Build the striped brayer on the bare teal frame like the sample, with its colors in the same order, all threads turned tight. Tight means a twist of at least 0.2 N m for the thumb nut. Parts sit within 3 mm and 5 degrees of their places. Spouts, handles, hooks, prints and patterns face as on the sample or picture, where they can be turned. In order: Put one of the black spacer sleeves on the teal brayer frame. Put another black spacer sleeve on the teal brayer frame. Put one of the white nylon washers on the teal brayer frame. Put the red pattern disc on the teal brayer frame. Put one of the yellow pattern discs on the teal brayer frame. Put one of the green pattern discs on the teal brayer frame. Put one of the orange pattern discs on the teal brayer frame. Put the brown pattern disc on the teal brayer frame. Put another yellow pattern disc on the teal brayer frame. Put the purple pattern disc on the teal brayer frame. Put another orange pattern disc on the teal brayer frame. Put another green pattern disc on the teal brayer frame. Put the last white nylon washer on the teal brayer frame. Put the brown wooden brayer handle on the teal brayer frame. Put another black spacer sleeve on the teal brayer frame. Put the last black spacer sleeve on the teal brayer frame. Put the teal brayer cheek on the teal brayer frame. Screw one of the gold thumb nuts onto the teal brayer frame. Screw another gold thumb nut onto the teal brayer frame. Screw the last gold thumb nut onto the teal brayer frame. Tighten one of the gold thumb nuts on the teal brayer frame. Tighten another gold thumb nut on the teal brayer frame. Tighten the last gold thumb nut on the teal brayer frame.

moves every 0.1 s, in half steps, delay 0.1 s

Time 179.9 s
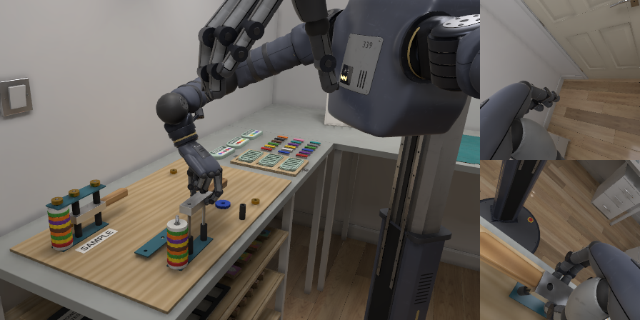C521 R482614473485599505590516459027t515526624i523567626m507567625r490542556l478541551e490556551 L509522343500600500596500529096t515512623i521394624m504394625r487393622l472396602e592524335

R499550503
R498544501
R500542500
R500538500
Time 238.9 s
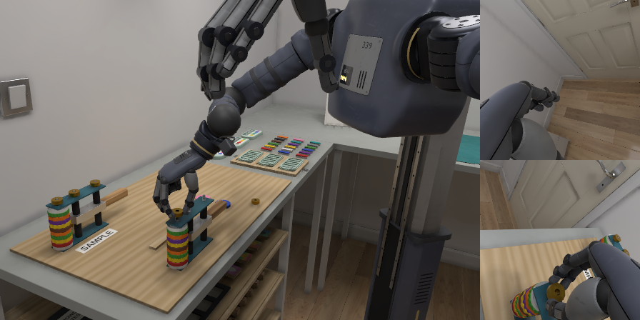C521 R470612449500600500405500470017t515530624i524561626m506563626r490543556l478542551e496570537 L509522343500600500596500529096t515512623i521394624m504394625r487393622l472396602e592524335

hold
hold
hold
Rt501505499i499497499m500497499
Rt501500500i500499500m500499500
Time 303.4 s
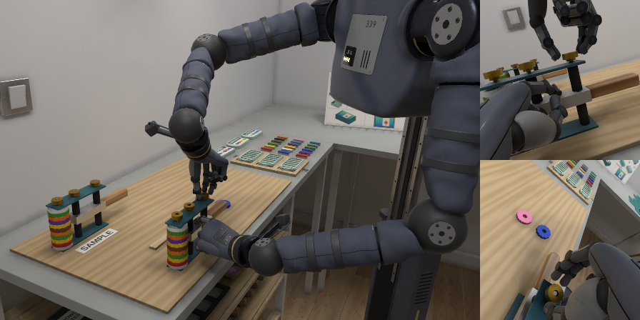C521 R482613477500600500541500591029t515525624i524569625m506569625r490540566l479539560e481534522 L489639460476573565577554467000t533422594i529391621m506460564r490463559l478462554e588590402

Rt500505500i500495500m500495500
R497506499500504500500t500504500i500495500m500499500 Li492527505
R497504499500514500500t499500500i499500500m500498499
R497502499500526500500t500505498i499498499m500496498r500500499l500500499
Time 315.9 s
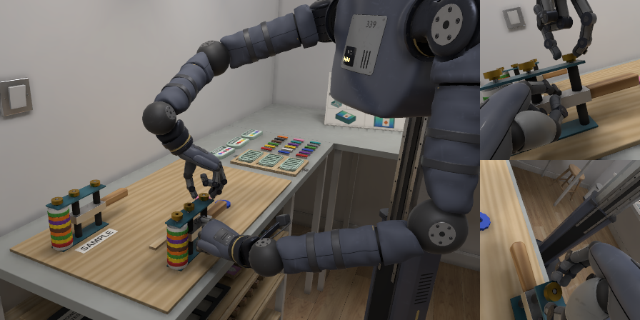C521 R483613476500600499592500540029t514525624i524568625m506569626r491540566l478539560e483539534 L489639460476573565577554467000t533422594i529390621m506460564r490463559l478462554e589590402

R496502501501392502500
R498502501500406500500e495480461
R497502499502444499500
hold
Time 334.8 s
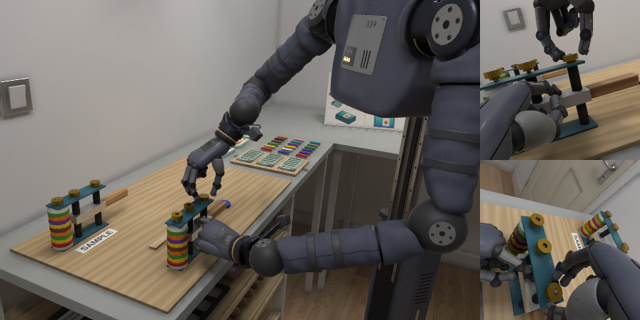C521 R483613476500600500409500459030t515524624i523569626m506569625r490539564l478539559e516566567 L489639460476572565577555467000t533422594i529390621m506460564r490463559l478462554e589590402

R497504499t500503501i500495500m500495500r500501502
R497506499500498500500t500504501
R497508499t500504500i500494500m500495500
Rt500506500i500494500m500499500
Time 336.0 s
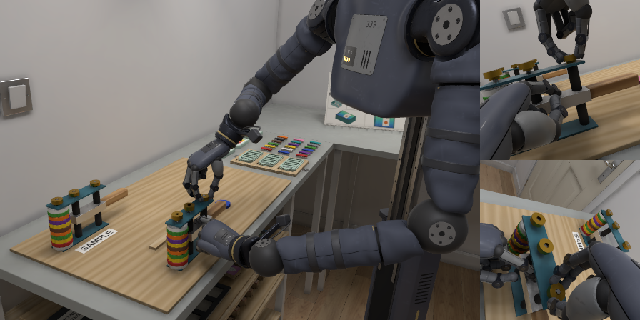C521 R483614476500600500408500460015t513532624i524561625m505563625r490540562l479540556e517567567 L489639460476572565577555467000t533422594i529391621m506460564r490463559l478462554e588590402

R496502499502530499500r500500497l500500498 Li493529505
R496502501502536499500e506524468
R496502501500538500500t509535484m500481491r500501497l500501498
R496502501500538500500 Li493529505
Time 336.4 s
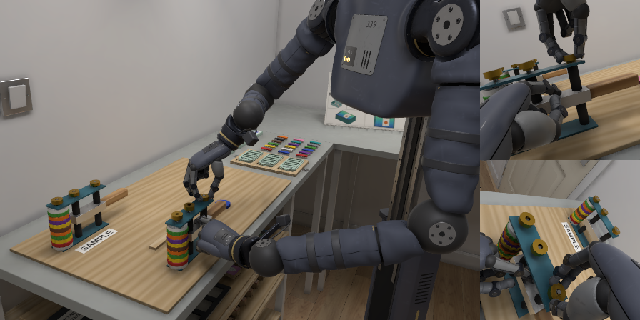C521 R483614476500600500402500480015t510532624i524559625m506564625r491540559l479540554e518571562 L489639460476572565577555467000t533422594i529390621m506460564r490463559l478462554e588590402

R497502503500538500500t513535483i496484493m499480490l500501498
R497502503502538499500r499501499
R498502501502538499500t515535484l500501499
R498502501502538499500t516535484r499501499e506520462
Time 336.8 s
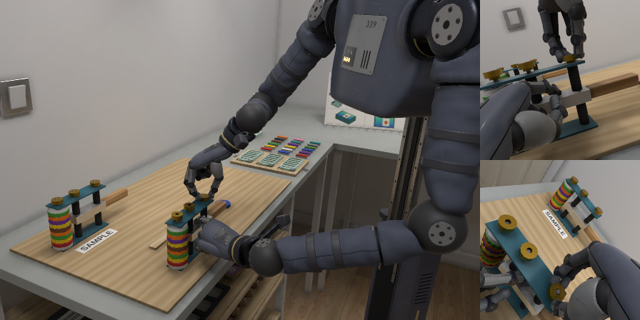C521 R483614476500600500400500507015t508532623i523560625m507564625r490541557l478541551e520576555 L489639460476573565577555467000t533422594i529390621m506460564r490463559l478462554e588590402

R499502503499538498500 Li493529506
R499502504499536498500
R499502504502534499500 Li492529506
R499502504502524499500
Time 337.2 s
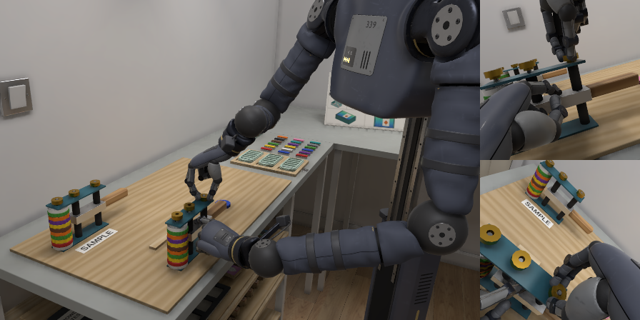C521 R483614475500600499406500533015t515532624i523559625m507564625r490542556l478542551e522580547 L489639460476572565577555467000t533422594i530390621m506460564r490463559l478462554e589591402

hold
hold
R499500503500500500500i498485494m498478490r500501499
hold
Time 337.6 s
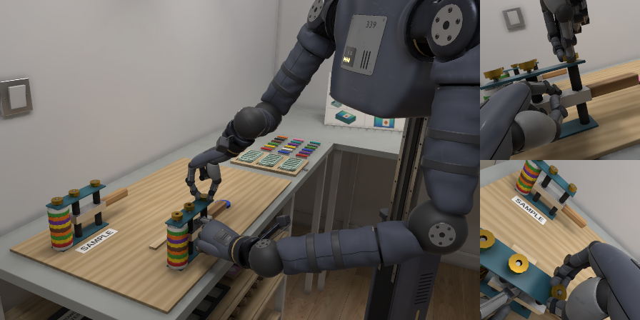C521 R483614475500600500408500539015t515532624i523559625m507565625r490542556l478542551e523581543 L489639460476572565577555467000t533422594i529390621m506460564r490463559l478462554e589591402

hold
Li492529505
Rt508530487i498488495m498481491
Rt503513496i499495498m499492497
R499502504t500499500i500501500m501500500
R500502506502498499500t500498500i500502500m501502500
R499502504502494499500t500497500i499503500m500503500
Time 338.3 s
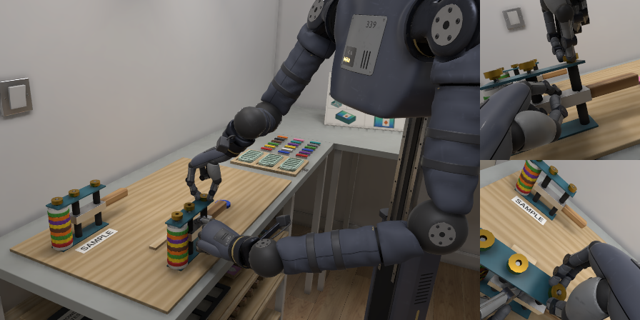C521 R483614475499600500408500539017t514531624i524559625m507566626r490543556l478542551e523581543 L489639460476572565577555467000t533422594i529390621m506460564r490463559l478462554e589591402

R499498503499482498500t500497500i499503500m500503500 Li492529504
R498496501499468498500t500494500i499506500m499504500r500499504l501498502
R497496499500444500500t500496500i500506500m499501500r500499503l500499503
R497498499500422500500i500505500r500498506l501498506e475454581 Li492529505
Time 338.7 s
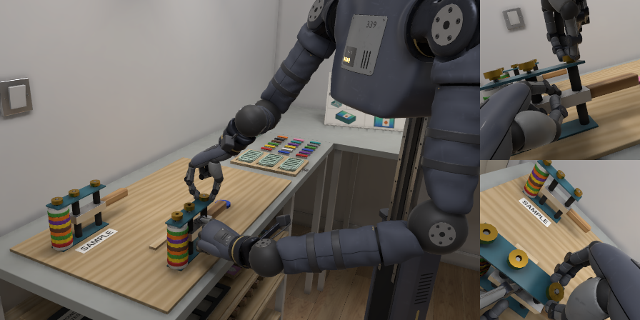C521 R483614476500600500404500528026t515526624i524565625m507570626r490542556l478541551e522580547 L489639460476572565577555467000t533422594i529390621m506460564r490463559l478462554e588591402

R497500499500438500500i500502500r500499504l500499504
R498500501497472499500
Ri500499500r500500502l500500502
Rr500500502
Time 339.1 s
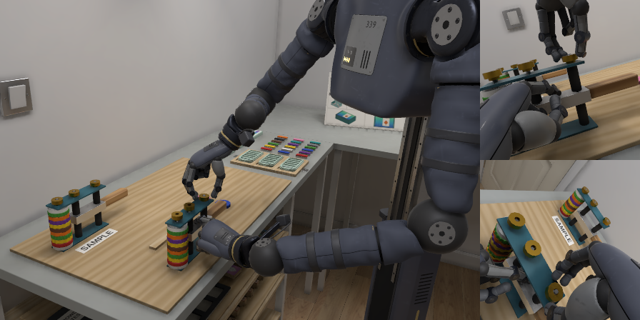C521 R483614476500600500401500489030t515524624i524570625m506570626r490541562l478540557e519573559 L489639461476573565577555467000t533422594i528390621m506460564r490463559l478462554e589591402

R497502497500500500500t500502500i500498500m500496499r500500503l501500503
R496504499t500504500i500496500m500494499
R496506499i500496500
R496506499t500504500i500496500m500495500
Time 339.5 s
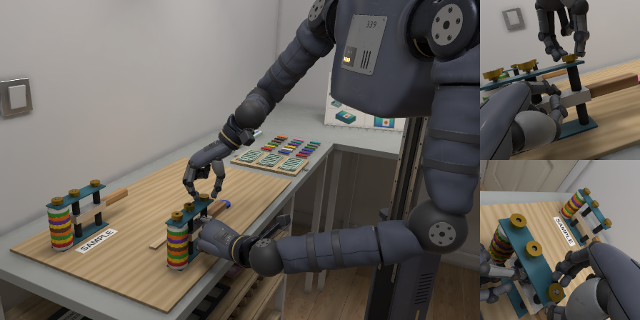C521 R483614476500600500401500489028t515525624i524568625m506567625r490541565l479539559e519573559 L489639460476572565577555467000t533422594i528390621m506460564r490463559l478462554e589591402

Rt500503500i500496500m500501500
Rt500499500i500496500 Li493529506
Rt501500500i500500501m500499500
R497502499500502500500t501512497i499495498m500493498r500500499l500500499
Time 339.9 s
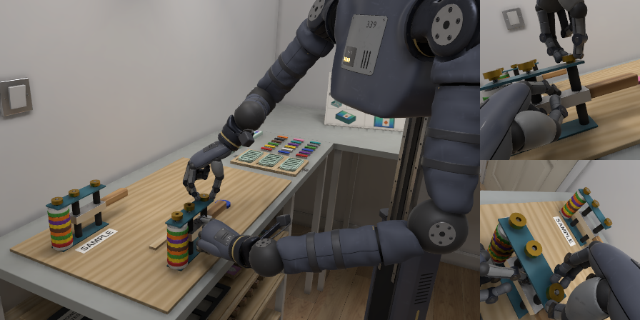C521 R483614476500600500401500489022t515527624i524563626m506565625r490541566l479539560e519573559 L489639460476573565577555467000t533422594i528390621m506460564r490463559l478462554e589591402

Rt503524492i498489496m499487495r500500497l500500497
R497502499502504499500l501500497 Li493529505
R497502499502506499500t503525491i498488496m499487495r500500497
R496502499500512500500r500500497l501501498 Li494529505
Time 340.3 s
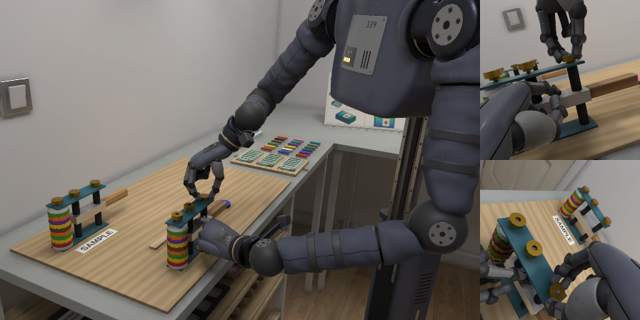C521 R483614476500600500400500491017t515531624i523562625m506563625r490541563l479539557e519574558 L489639460476572565577555467000t533422594i528390621m506460564r490463559l478462554e589591402

R496502501500520500500t502523492l500500498
R496502501500526500500t500523491r500500497l500500498
R498502501500528500500i499490496m500487494l500500498
R499502503499528498500t502526489i498488495m500485493r500501497l500501498
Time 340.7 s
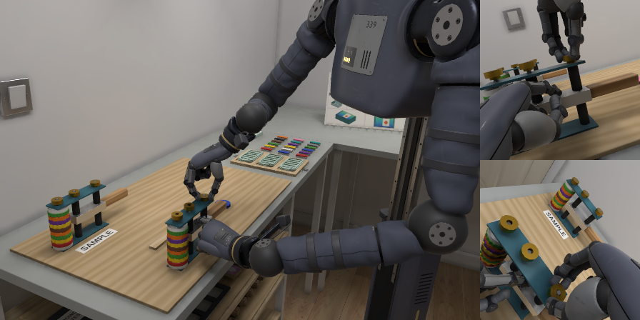C521 R483614475499600500400500506016t515531624i523561625m505563625r490541560l479540555e520576555 L489639460476572565577555467000t533422594i529390622m506460564r490463559l478462554e589591402

R497502503499526498500t503529487i498487495m500483492l500501498
R497502503502526499500t504532485i498486494m499480490r500501498l500501498
R499500503502528499500r500501498l500501498e501510472 L506526498
R499500503500528500500t506532485i497487495 Li492529504
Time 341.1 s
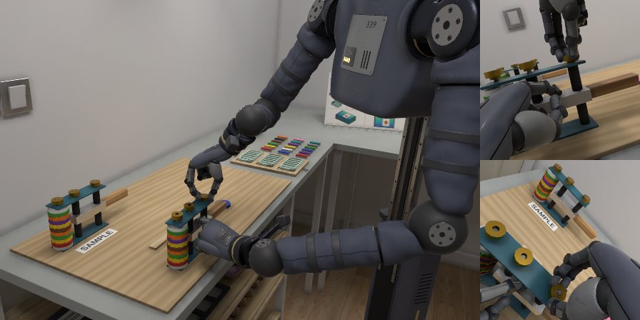C521 R483614475500600500403500525015t513532623i524559624m505564625r490542557l478541552e522579549 L489639460476572565577555467000t533422594i529390622m506460564r490463559l478462554e589591402

R497500503500526500500i497488495r499501499
R499500504500518500500 Li492528504
hold
R498500505502504499500
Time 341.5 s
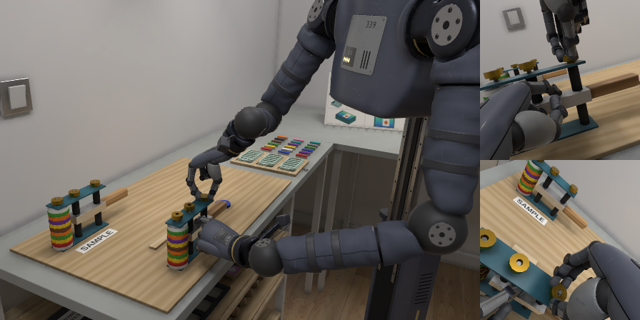C521 R483614475499600499408500539014t511533623i524559624m505565625r490542556l478542551e523581544 L489639460476572565577555467000t533422594i529391621m506460564r490463559l478462554e589591402

hold
Rt510532485m500478489r500501500
R498500501500500500500
hold
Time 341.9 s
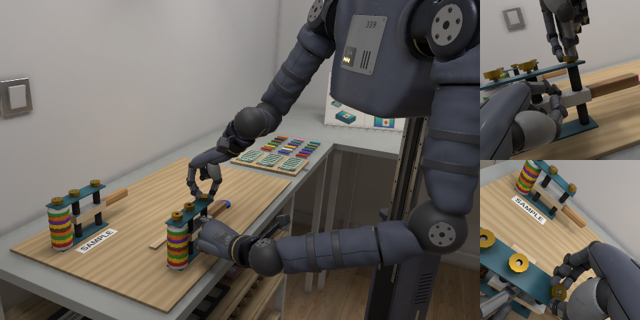C521 R483615475500600500408500539013t511533623i524559624m501563625r490543556l478542551e523581543 L489639460476573565577555467000t533422594i529391621m506460564r490463559l478462554e589591402

Li493528505
Rt509531486i497486495m505482491
R497502499 L505528496i493527505
hold
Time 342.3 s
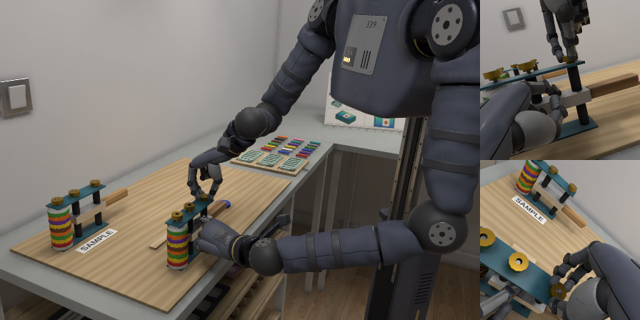C521 R483614475500600500408499539013t512533623i524560624m502562624r490543556l478542551e523581543 L489639460476573565577555467000t533422594i528391621m506460564r490463559l478462554e589591402

hold
Ri496485494
hold
Rt504518494i497491497m502489495
Rt500502500i500499500m500499500 Li493527506
Rt500499500i500501500m500501500
R497502497t501498500i500503500m500502500
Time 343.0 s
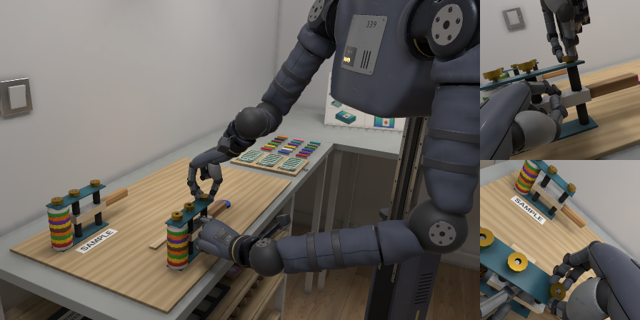C521 R483614475499600500408499539016t512532623i525561625m503564625r490543556l478542551e523581543 L489639460476573565577555467000t533422594i528390621m506460564r490463559l478462554e589591402

Rt501497500i500504500m500503500
Rt501494500i500506500m500505500r500499502l500499501 Li494527505
Rt501494501m502506500r500497503l501498503
Rt502496501i499503500m503504500r501497505l501498506
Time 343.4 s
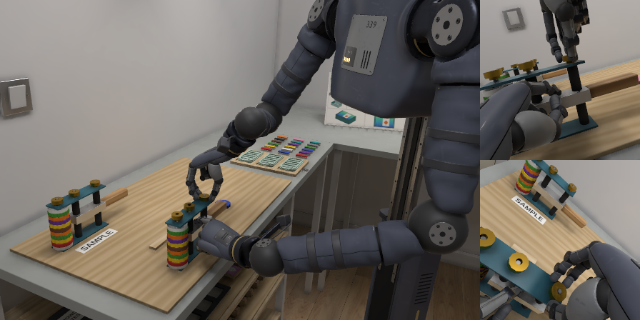C521 R483614475499600500408499539026t513527623i525567625m502569625r490542557l478541552e523581543 L489639460476573565577555467000t533422594i529390621m506460564r490463559l478462554e589591402

Ri499502500m503500500r500499506l500500504 Li493527505
Rm502498500l500500502
Rr500500502l500500502
Rr500500502 Li493527505
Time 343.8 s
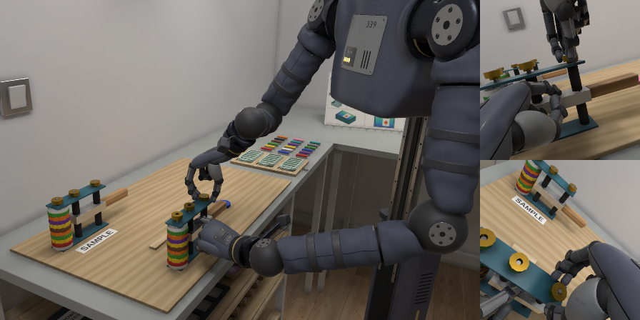C521 R483614475499600500408499539030t515524624i524569625m506570625r490540563l478540557e523581543 L489639460476573565577555467000t533422594i529390621m506460564r490463559l478462554e589591402

Rr500500502
Rr500500502l501500501
Rl501500501
hold
R496502501500498500500i500501500l500499501
R496498501500486500500i500499500m500499500 Li493527504
R497494503499470498500
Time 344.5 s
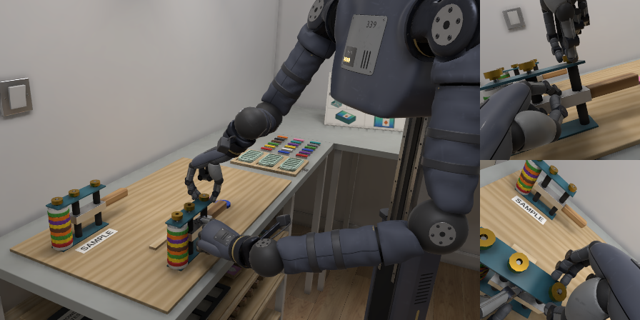C521 R483615475499600500408499539030t515524624i524570625m506570625r490540566l479539559e523581543 L489639460476572565577555467000t533422594i529390622m506460564r490463559l478462554e589591402

R497494503499440498500
R496498501500418500500e474452588
R498500501500438500500
R498502501500474500500 Li493528505
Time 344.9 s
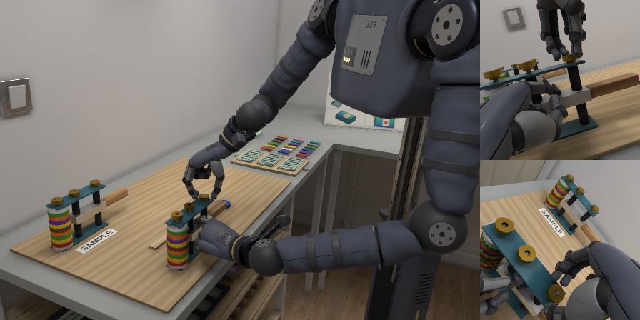C521 R483613476500600500400500500029t515524624i524568625m506569625r490540566l478539560e520575555 L489639460476573565577555467000t533422594i529390621m506460564r490463559l478462554e588591402

hold
hold
R498506501499500498500t500503500i500498500m500497500
R499508503t500505500i500496500m500495500
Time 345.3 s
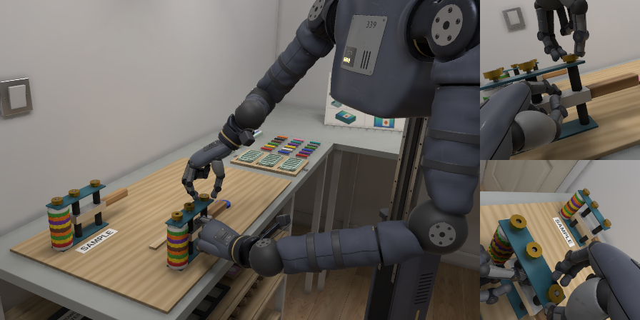C521 R483613475499600500401499489029t515524624i524568625m506569625r490540566l478539560e519573559 L489639460476573565577555467000t533422594i529390621m506460564r490463559l478462554e589591402

Rt500505500m500495500
Rt500505500i500496500m500495500
Rt500499500i500496500m500501500
Rt500499500
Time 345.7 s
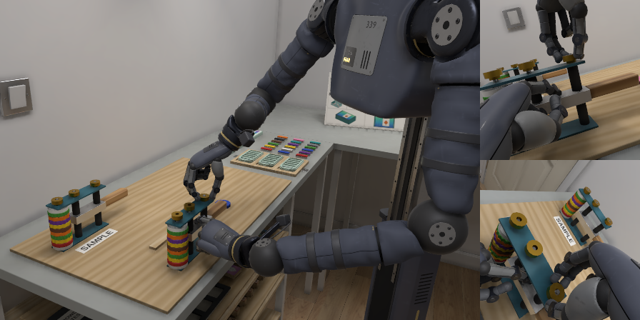C521 R483614476500600500401500489021t515529625i524564625m506565626r490540566l478539560e519573559 L489639460476573565577555467000t533422594i529390621m506460564r490463559l478462554e589591402

R498502501500502500500t501508498i499498499m500495498 Li492528506
Rt502522493i498492497m500488496r500500498l501501498
R497502499500504500500t502523492i498490496m500488495r500500497
R497502499500506500500t502524491i498488496m499487495r500500497l501501497
R497502499500514500500t502525491i498488496m499486494r500500497
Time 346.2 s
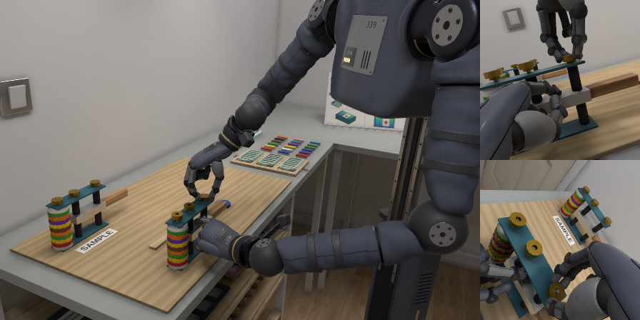C521 R483614476500600500400500490018t515531624i524563625m507564625r490540564l479539558e519574559 L489639460476573565577555467000t533422594i529390622m506460564r490463559l478462554e589591402

R496502499500522500500r500500497l500500498 Li493528505
R496502501500526500500r500500497l500500498
R498502501502528499500r500500497l500500498
R496502501502528499500
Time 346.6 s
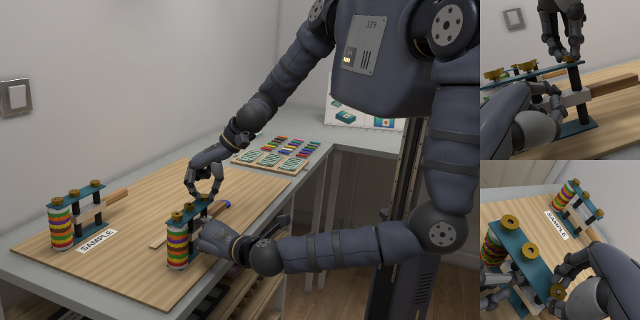C521 R483614476499600499400499504016t515532624i524561624m506564625r490540561l479540555e521576555 L489639460476572565577555467000t533422594i529390621m506460564r490463559l478462554e589591402

R497502503499526498500t503527489i498488496m499484493r500501497l500501498
R499500503499526498500t504531487i498487496m499482492l500501498
R499502504502528499500t506534484i498486495m499480491l500501498
R499502504502528499500r499501499e503508473
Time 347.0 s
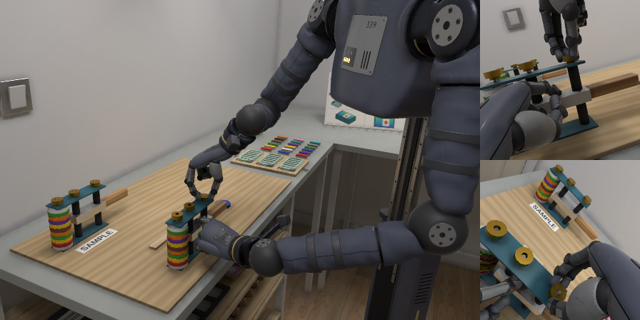C521 R483614475500600499403500523015t513532624i524560624m507564625r490541557l478541553e522580548 L489639460476572565577555467000t533422594i529390621m506460564r490463559l478462554e589591402

R499502504500526500500i497488495m498479490l500501499
R499502504500516500500m497478489r500501499
hold
Rt510533485r500502499
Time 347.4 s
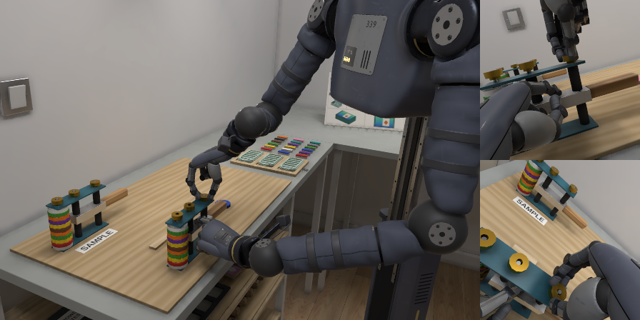C521 R483614475499600499408500539015t511533623i524559624m508565626r490542556l478542551e523581544 L489639460476572565577555467000t533422594i529390622m506460564r490463559l478462554e589590402

hold
R498500501500500500500t511533484m497477489 Li492528504
hold
hold
Rt511534484m494477488
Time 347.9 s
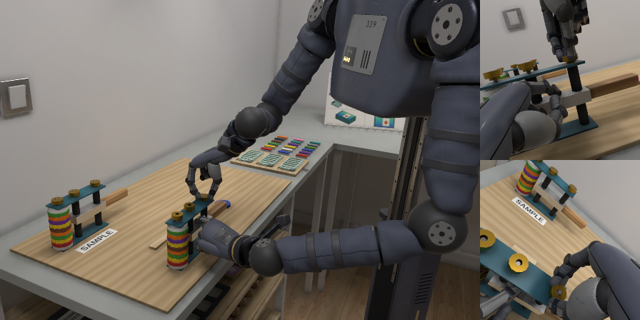C521 R483614475499600499408499539015t512533624i523559624m511565626r490543556l478542551e523581543 L489639461476572565577555467000t533422594i528391621m506460564r490463559l478462554e588590402

hold
R498502501
Rt508533484i498487495m505483492 Li493527505
hold
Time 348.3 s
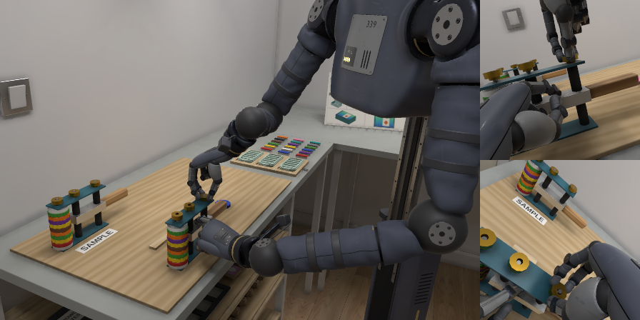C521 R483614475499600499408499539012t515534623i523560624m499562624r490543556l478542551e523581543 L489639461476573565577555467000t533422594i528391621m506460564r490463559l478462554e588590402

hold
Rt506532485i497486494m503482491
hold
Rt503521491i498490496m502487494
Rt501505498i499498499m501497499
Rt500499500i500501500m500501500
Rt500498500i500503500m500502500
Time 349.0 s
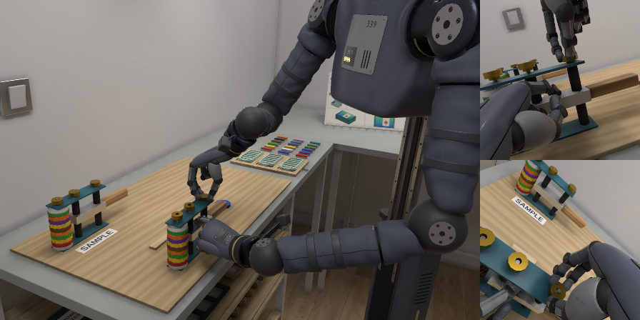C521 R483614475499600500408499539015t515532623i525561624m502564625r490543556l478542551e523581543 L489639461476573565577555467000t533422594i528390621m506460564r490463559l478462554e588590402

Rt501497500i500504500m500503500 Li494527506
Rt501494500i500505500m500505500r500499501l500500501
Rt500494500i499505501m502506500r500498504l501498503
Rm503505500r500499503l500499503
